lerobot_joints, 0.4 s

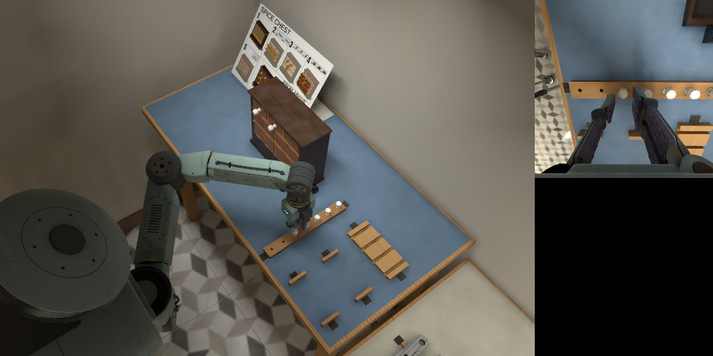R joints -58 104 83 105 -106 -93 42, 706 35 73, 0 0 -100, 100 0 0, 27. Torso joints 597. Base. Camera 217 -504 1339, 34 47 -82, 81 -58 0
{"j1.pos": -58.3, "j2.pos": 104.3, "j3.pos": 82.7, "j4.pos": 104.6, "j5.pos": -105.6, "j6.pos": -93.3, "j7.pos": 42.2, "grip.pos": 23, "t1.pos": 597.2, "forward.pos": 0.0, "left.pos": 0.0, "turn_left.pos": 0.0}

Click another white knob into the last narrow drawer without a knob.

{"j1.pos": -58.6, "j2.pos": 103.5, "j3.pos": 83.1, "j4.pos": 105.3, "j5.pos": -104.7, "j6.pos": -92.6, "j7.pos": 42.2, "grip.pos": 23, "t1.pos": 597.2, "forward.pos": 0.1, "left.pos": -0.1, "turn_left.pos": 0.0}
